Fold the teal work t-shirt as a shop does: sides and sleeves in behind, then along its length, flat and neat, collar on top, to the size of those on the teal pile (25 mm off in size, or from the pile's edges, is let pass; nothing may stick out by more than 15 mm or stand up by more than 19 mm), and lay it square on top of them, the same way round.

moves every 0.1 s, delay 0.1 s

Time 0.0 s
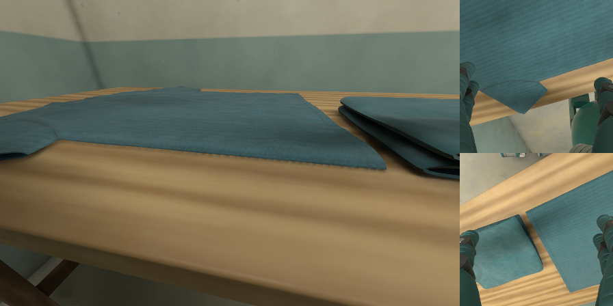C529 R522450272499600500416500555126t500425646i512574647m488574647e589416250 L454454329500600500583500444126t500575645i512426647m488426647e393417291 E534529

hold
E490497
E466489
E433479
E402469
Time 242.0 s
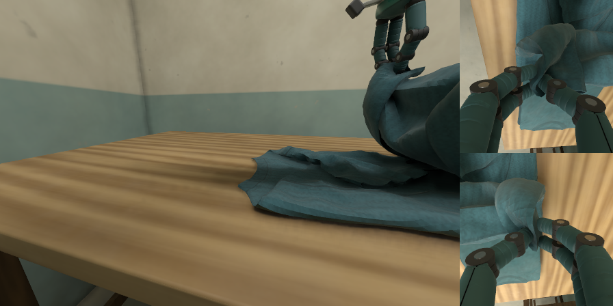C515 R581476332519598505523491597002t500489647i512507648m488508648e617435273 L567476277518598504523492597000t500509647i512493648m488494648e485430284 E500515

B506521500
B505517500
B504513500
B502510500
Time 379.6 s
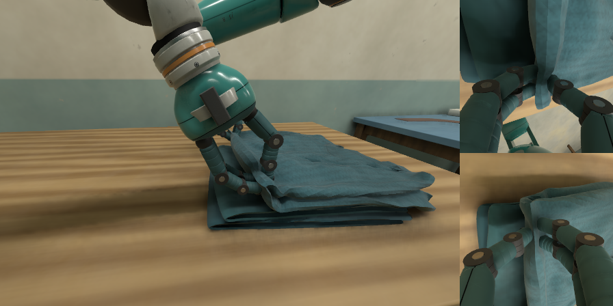C524 R500527346548587508586451517003t500488647i512508648m488509648e542457327 L509527293548587507586451517004t500517647i512495647m488495647e415457260 E470524

hold
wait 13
R500499500
R501497500500501501500 L500497500500500501500
R502495500500501502500 L501495500500500502500
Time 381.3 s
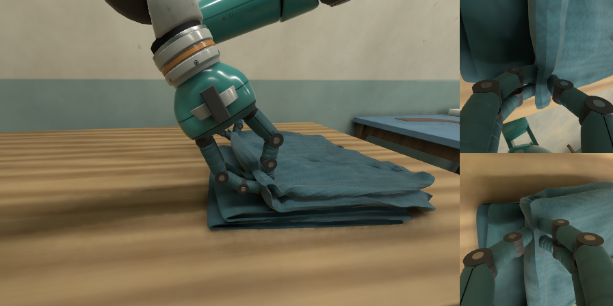C524 R500526346548587507586451517003t500488647i512508648m488509648e542457327 L509527293548587507586452517004t500517647i512495647m488495647e415457260 E470524

R502494500500500502500 L502493500500500502500
R502493500500500503500 L503492500500500503500
R503491501499500503500 L503491500500499503500
R504491501499500503500 L503491500500499503500
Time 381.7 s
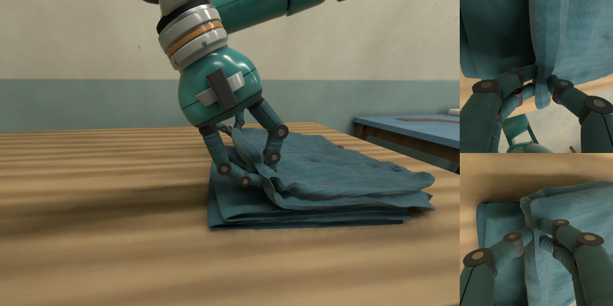C524 R500524346544589507588455517003t500488647i512508648m488509648e545455327 L510524292545589507588455517004t500517647i512495648m488495647e417454260 E470524

R504490501500500503500 L503490501500500503500
R503489500500500504500 L503489501499500504500
R503488500499500504500 L503488501499500504500e510485502
R504487500499500504500 L504487501499500504500
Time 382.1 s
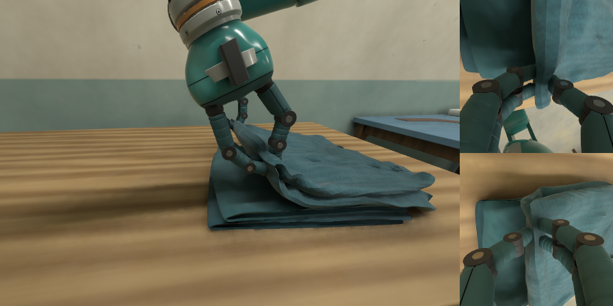C524 R502519347540592507590460517003t500488647i512508648m488508648e550453327 L511519293540591506590460518004t500516647i512495648m488495647e420450261 E470524

R504487501499500504500 L504486501499500504500
R504487501499500504500 L503486501500500504500
R504487500499500503500 L503487500500500504500
R503487500499501503500 L503487500499500504500
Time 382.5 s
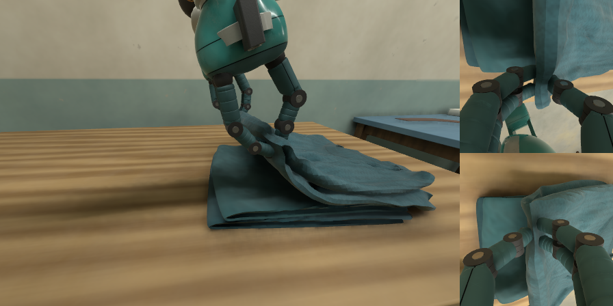C524 R504513347534594505592465518003t500488647i512508648m488508648e555450327 L512513293534594506592465518004t500516647i512495648m488495647e424444262 E470524

R501488500500501503500 L502487500499500504500
R501488500500500503500 L500487500500500503500
R500488500499500503500 L499488500500500502500
R499489500499500503500 L499489500500500502500
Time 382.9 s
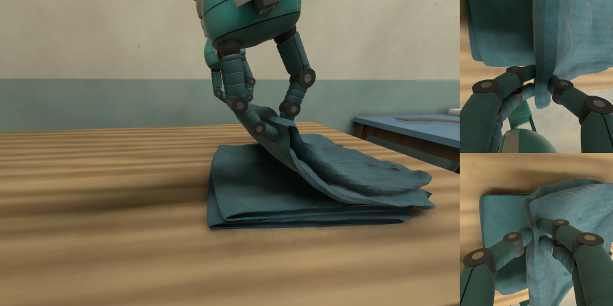C524 R504508347530595505594469517003t500488647i512508648m488508648e559447326 L513508293530595505594470518004t500516647i512495648m488495647e427439262 E470524

R499491500500500502500 L498492500500500503500
R498494500500500502500 L497495499
R496496499 L496497499499500502500
R495498499500500501500 L495498499
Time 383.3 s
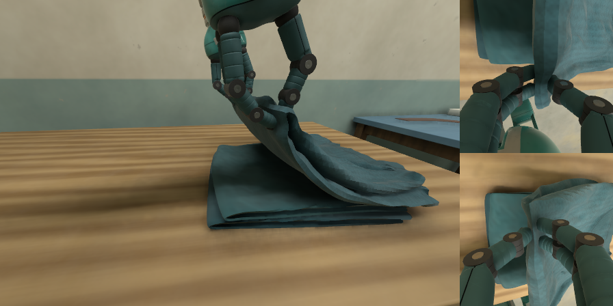C524 R503504347526596504595473517003t500488647i512508648m488508648e560446326 L511505293526596504595473518004t500516647i512495648m488495647e428436261 E470524

L496499500
R499500500
hold
hold
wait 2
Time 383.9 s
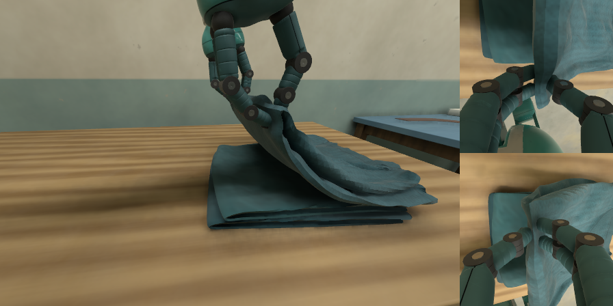C524 R502504347526596504595474518003t500488647i512508648m488508648e560446326 L510504292526597504595474518004t500516647i512495648m488495647e428436261 E470524

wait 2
R498499500499499501500 L499499499
R497499499 L498499499
R496499499 L496498499
R496499499 L495499499
R495498499 L495499499
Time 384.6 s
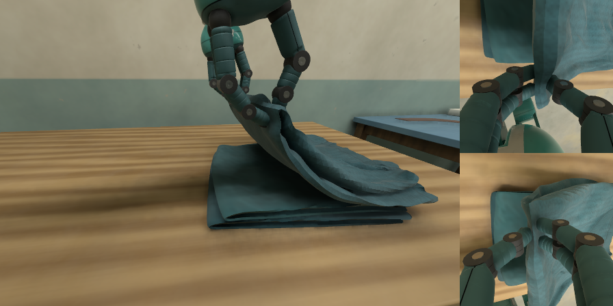C524 R501504346525597503595475519003t500488647i512508648m488508648e559446326 L510504292526597504595474518004t500516647i512495648m488495647e427436261 E470524

R495498499 L495499499
R495498499 L494498498
R495499499 L494498498
R495499499 L494498499
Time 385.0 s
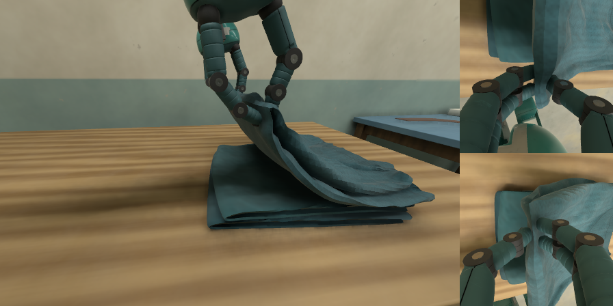C524 R499503346525597503595475519003t500488647i512508648m488508648e557446326 L507503292526597504595474518004t500516647i512495648m488495647e425436260 E470524

R495498499 L494499499
R495498499 L495499499
R496499499 L495498499
R497499499 L496498499
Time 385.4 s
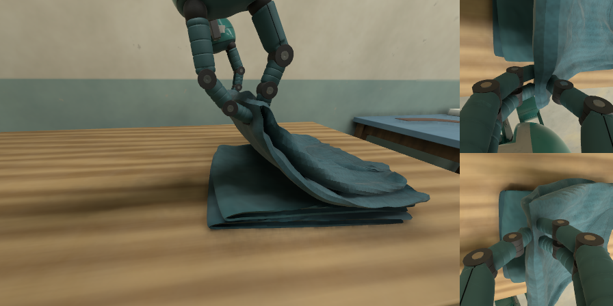C524 R497503345525597503595475519003t500488647i512508648m488508648e555445326 L505503291526597504595474518004t500516647i512495648m488495647e422435259 E470524

R497499499 L497499499
L498500499
hold
hold
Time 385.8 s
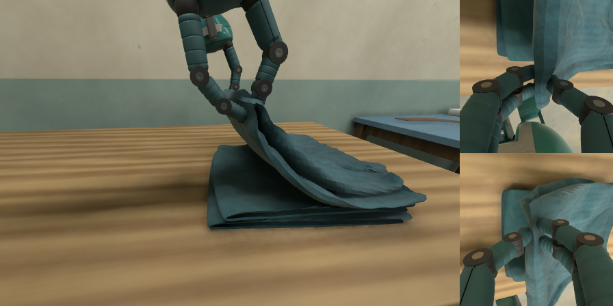C524 R496502345525597503595475519003t500488647i512508648m488508648e554445326 L503502291526597504595474518004t500516647i512495648m488495647e421435258 E470524

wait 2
R499502500501500499500 L499502500
R498505500501500498500 L498504500500499499500
R497507500e493499500 L497506500500499498500
R496508499500500498500 L496508499501500498500
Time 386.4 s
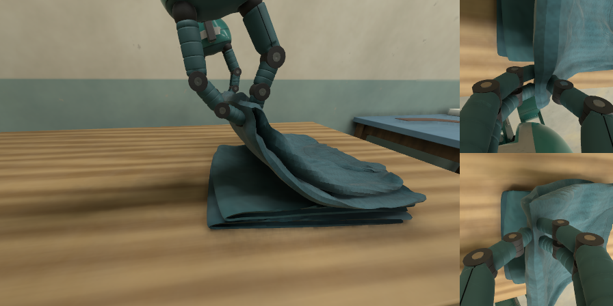C524 R495504345527596504594473518003t500488647i512508648m488508648e553446326 L502504291527596504594473519004t500516647i512495648m488495647e420436258 E470524

R496509499501500497500 L495509499501500497500
R496511499501500497500 L495511499500500497500
R495512499500500497500 L495512499500500497500
R495513499500500496500 L495513499501500496500
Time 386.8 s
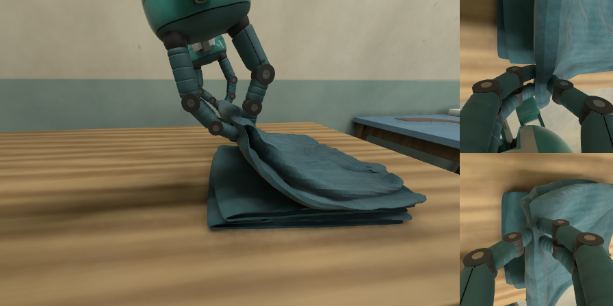C524 R494508345531595505593469518003t500488647i512508648m488508648e549447326 L501508290531595505593469519004t500516647i512495648m488495647e417439257 E470524

R494514499501500496500 L494515499501500496500
R494515499501500496500 L494515499501500496500
R494516499501500496500 L494515499500500495500
R494516499501500496500 L495516499500500495500
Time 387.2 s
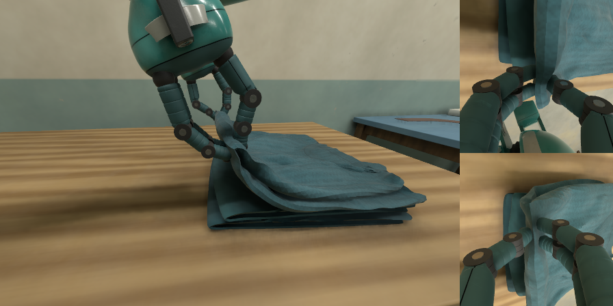C524 R491515344537593506591463518003t500488647i512508648m488508648e543450326 L498514290536593506591463518004t500516647i512495648m488495647e412445256 E470524

R495515499501500496500 L495516499501500496500e492511497
R496515499501500496500 L496516499501500496500e493509497
R497515499500500497500 L497515499501500496500e494513498
R497514500500500497500 L497515500501500497500e494513498
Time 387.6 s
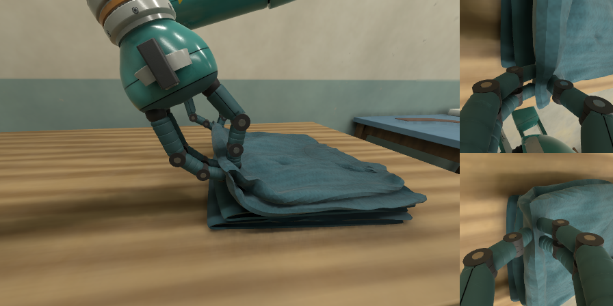C524 R489520344542591507589458517003t500488647i512508648m488508648e537454326 L497520290542591507589458518004t500516647i512495648m488495647e407450254 E470524

R498513500501500497500 L498513500500500497500
R499512499501500497500 L499512500500500497500
R499512499 L499511500
R499510500500500498500 L499510500501500499500
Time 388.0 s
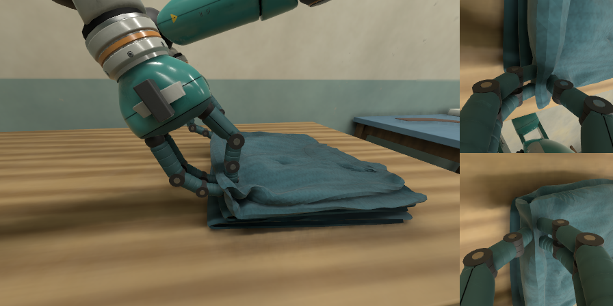C524 R489527344546588507587453517003t500488646i512508648m488509648e533458326 L496527290546588507587453518004t500516647i512495648m488495647e405455254 E470524

R499507500 L499508500501500498500
R500506500 L499506500
L500503500
hold
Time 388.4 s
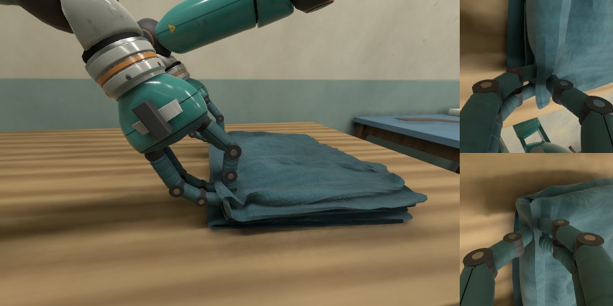C524 R488530344547588507586452517003t500488646i512508648m488509648e532460325 L495530290548587508586452517004t500516647i512495648m488495647e404458253 E470524

hold
R500500500
R500500500500500499500t500516493m500487494 Li500512494m500511495
Rt500508495i500495496m500495496 L501500500499501500500t500490495i500503496m500502497
R499500500t500492499i500511499m500510499 Lt500504498i500487499m500487500
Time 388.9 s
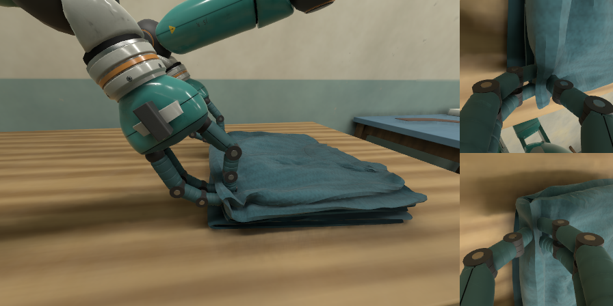C524 R488530344547588507586452517003t500488646i512508648m488509648e531460325 L496530290548588508586452517004t500516647i512495648m488495647e404458253 E470524

R498500500t500482499i500518499m500519499 L499500500500501500500t500514499i500478500m500477500
R497500500500499501500t500480500i500522499m500521499 L496500499500501501500t500517500i500478500m500477500
R495500499i500516500m500515500 L495499499500500502500i500483500
R494499499500500502500t500494500i500508500m500507500 L494499499500500502500t500505500i500492500m500493500
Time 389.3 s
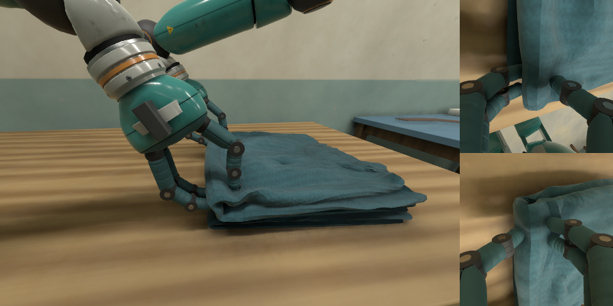C524 R488530344548588508586452517032t500474645i512523647m488524647e531460325 L495530290547588507586452516033t500527646i512477647m488476647e404458253 E470524

R492499499499500504500t500499500 L492499499499500503500i500497500
R492499499499500505500 L491499499499500504500
R491499498499500505500 L491499499499500506500
R490499498499500506500 L490499498499500507500
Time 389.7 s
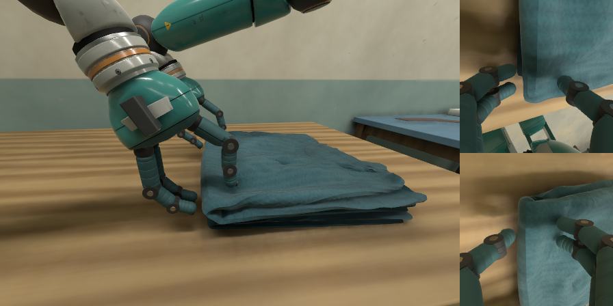C524 R484529343543590507588456518045t500468645i512530647m488530647e530460325 L492529289543590506588456517045t500532646i512470647m488469647e403456252 E470524

R489499498499500508500 L489498499499500508500
R489499498499500509500 L489498499499500508500
R489495499499500508500 L489495498499500508500
R489491499499500508500 L489492498498500509500
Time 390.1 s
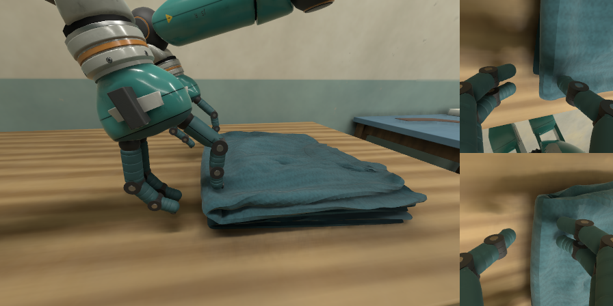C524 R479529342533594506592466518045t500468645i512530647m488530647e532460325 L487529289533594505593467517045t500532646i512470647m488469647e404452253 E470524

R491488499499500508500 L491488499498499508500
R495487499498500508500 L495486500499500508500
R499485500498500508500 L499484500499500507500
R502484501499500507500 L503484501499500507500
